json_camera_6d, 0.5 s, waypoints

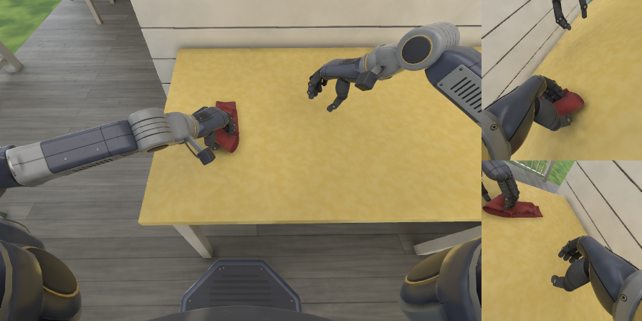R 215 -159 581, -5 48 87, -65 -68 34, 43, tips 15 18 125, 21 76 125, 4 76 126, -12 77 121, -28 78 109. L -50 -62 613, 16 35 92, -62 77 -18, 42, tips 15 -18 124, 21 -76 125, 4 -76 125, -13 -76 122, -27 -79 109. Base. Head 0 58. Camera 1313, 0 -53 -85
{"right": {"position": [0.215, -0.159, 0.581], "rotation": [-0.759, 0.551, -0.348, -0.650, -0.680, 0.340], "gripper": 0.043, "thumb": [0.015, 0.018, 0.125], "index": [0.021, 0.076, 0.125], "middle": [0.004, 0.076, 0.126], "ring": [-0.012, 0.077, 0.121], "little": [-0.028, 0.078, 0.109]}, "left": {"position": [-0.050, -0.062, 0.613], "rotation": [0.770, 0.543, -0.336, -0.618, 0.766, -0.179], "gripper": 0.042, "thumb": [0.015, -0.018, 0.124], "index": [0.021, -0.076, 0.125], "middle": [0.004, -0.076, 0.125], "ring": [-0.013, -0.076, 0.122], "little": [-0.027, -0.079, 0.109]}, "base": [0.000, 0.000, 0.000], "head": [0.000, 1.012]}

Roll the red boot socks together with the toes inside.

{"right": {"position": [0.215, -0.159, 0.581], "rotation": [-0.759, 0.551, -0.347, -0.650, -0.680, 0.340], "gripper": 0.044, "thumb": [0.015, 0.018, 0.125], "index": [0.021, 0.076, 0.125], "middle": [0.004, 0.076, 0.126], "ring": [-0.012, 0.077, 0.121], "little": [-0.028, 0.078, 0.109]}, "left": {"position": [-0.049, -0.061, 0.616], "rotation": [0.770, 0.542, -0.336, -0.618, 0.766, -0.180], "gripper": 0.043, "thumb": [0.015, -0.018, 0.124], "index": [0.021, -0.075, 0.125], "middle": [0.004, -0.076, 0.125], "ring": [-0.013, -0.076, 0.122], "little": [-0.027, -0.079, 0.109]}, "base": [0.000, 0.000, 0.000], "head": [-0.002, 1.011]}
